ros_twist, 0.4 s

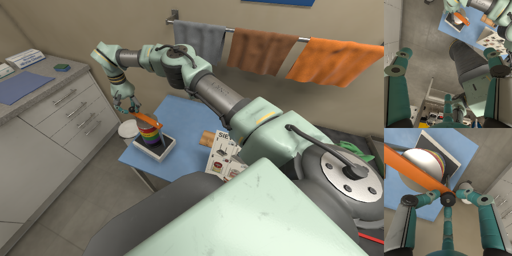R 643 -51 1068, 0 0 -100, 83 55 0, 36, tips 0 -26 147, 23 13 147, -22 12 146. L 479 70 1532, 0 0 -100, 0 -100 0, 142, tips 0 82 147, 71 -41 147, -71 -41 147. Base. Head -32 52. Camera 92 -40 1531, 52 -33 -79, -53 -85 0

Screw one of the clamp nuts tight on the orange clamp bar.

right_twist: {linear: {x: 0.000, y: -0.001, z: -0.002}, angular: {x: 0.00, y: 0.00, z: 0.15}}
right_gripper: {position: 0.039}
right_thumb: {thumb_x: 0.000, thumb_y: 0.000, thumb_z: 0.000}
right_index: {index_x: 0.000, index_y: 0.000, index_z: 0.000}
right_middle: {middle_x: 0.000, middle_y: 0.000, middle_z: 0.000}
left_twist: {linear: {x: 0.000, y: 0.000, z: 0.000}, angular: {x: 0.00, y: 0.00, z: 0.00}}
left_gripper: {position: 0.142}
left_thumb: {thumb_x: 0.000, thumb_y: 0.000, thumb_z: 0.000}
left_index: {index_x: 0.000, index_y: 0.000, index_z: 0.000}
left_middle: {middle_x: 0.000, middle_y: 0.000, middle_z: 0.000}
cmd_vel: {linear: {x: 0.000, y: 0.000}, angular: {z: 0.000}}
head: {pan: 0.00, tilt: 0.00}
